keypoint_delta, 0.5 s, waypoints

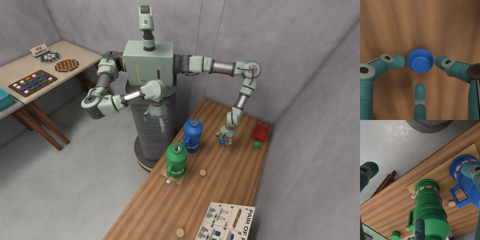R -90 730 575, 0 100 0, 99 0 -10, 127, tips 0 -72 147, 62 35 147, -62 36 147. L 349 969 618, 0 100 1, -99 0 13, 50, tips 0 33 147, 28 -17 146, -29 -17 146. Base. Camera 1025, 3 78 63, 100 -4 0

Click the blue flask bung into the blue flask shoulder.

R500500500495500501504500500t500501500i500500500m500500500 L499518500496500500504500498t500500500i500500500m500500500 B500500500
